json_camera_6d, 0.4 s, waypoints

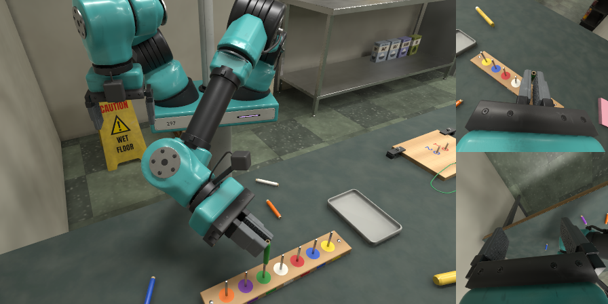R -210 -70 623, 1 82 58, 98 -11 14, 94. L 48 140 474, 76 62 -20, -56 47 -68, 8. Camera 485, -1 -82 -58
{"right": {"position": [-0.210, -0.070, 0.623], "rotation": [-0.173, -0.569, 0.804, 0.985, -0.108, 0.135], "gripper": 0.094}, "left": {"position": [0.048, 0.140, 0.474], "rotation": [0.324, -0.630, -0.706, -0.562, 0.473, -0.679], "gripper": 0.008}}

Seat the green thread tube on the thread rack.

{"right": {"position": [-0.210, -0.070, 0.623], "rotation": [-0.173, -0.569, 0.804, 0.985, -0.108, 0.135], "gripper": 0.094}, "left": {"position": [0.047, 0.142, 0.475], "rotation": [0.326, -0.627, -0.707, -0.563, 0.473, -0.678], "gripper": 0.000}}
